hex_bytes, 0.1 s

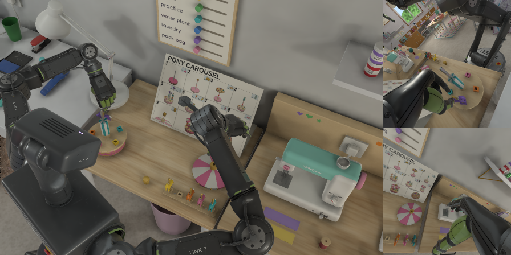R 124 968 720, 0 100 0, 72 0 69, 96, tips 15 -12 123, 21 106 124, 4 106 125, -13 107 122, -28 104 102. L -314 1211 1055, -2 100 -4, -56 2 83, 7, tips 15 -31 124, 15 -62 126, 7 -44 71, -10 -40 66, -21 -39 59. Base. Camera 1329, 2 78 62, 100 -3 0

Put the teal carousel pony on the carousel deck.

8008008008008008000008008008008008008008008008008008008008008008007D17067E67F17F6788EBF80080080080080080080180180F800800800800800800800800800
